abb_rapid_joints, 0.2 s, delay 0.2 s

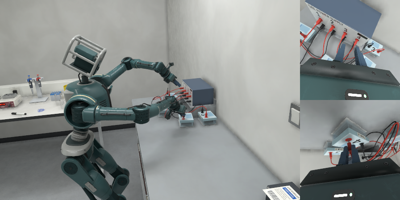R joints 86 5 -94 65 81 -40 11, 611 133 92, 42 57 -71, -80 60 1, 11. L joints 121 50 -114 97 67 -74 -104, 600 327 246, 63 31 -71, 44 -90 0, 30. Torso joints 367. Base. Camera 448 -1389 765, -3 94 -34, 100 1 -6
T_ROB_R: MoveAbsJ [85.6,4.8,-93.5,64.8,80.6,-40.0,10.7], vmax, fine, tool0;
T_ROB_R: g_MoveTo 10.8;
T_ROB_L: MoveAbsJ [121.4,49.7,-114.3,97.1,67.0,-73.9,-104.0], vmax, fine, tool0;
T_ROB_L: g_MoveTo 29.8;
Set_torso [367.3];
Set_base [0.0,0.0,0.0];

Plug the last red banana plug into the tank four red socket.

T_ROB_R: MoveAbsJ [84.2,4.7,-94.0,64.3,79.9,-39.2,10.4], vmax, fine, tool0;
T_ROB_R: g_MoveTo 0.0;
T_ROB_L: MoveAbsJ [121.3,49.6,-114.3,96.8,67.1,-73.8,-104.2], vmax, fine, tool0;
